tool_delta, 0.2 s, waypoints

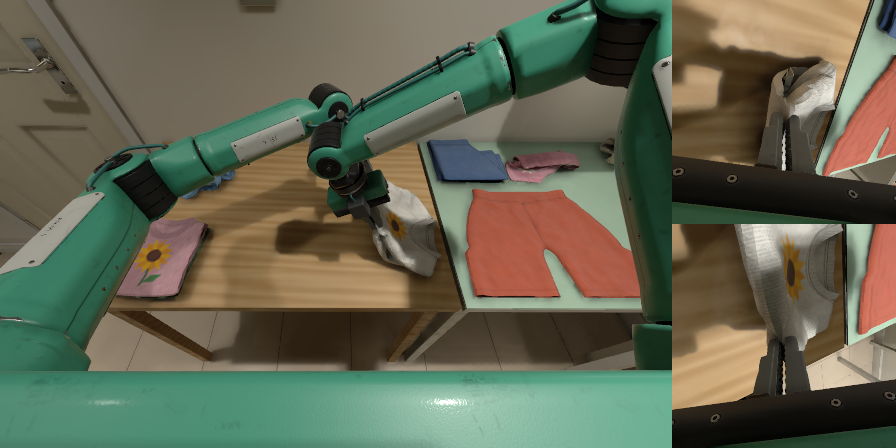R 86 471 360, 45 89 -2, 89 -45 -1, 4. L 82 471 498, 45 89 0, 89 -45 0, 4. Base. Head 0 53. Camera 601, 0 80 60, 100 0 0

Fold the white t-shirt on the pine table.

R500469508499500500498 L500468507499500500498 B500500500 E499500
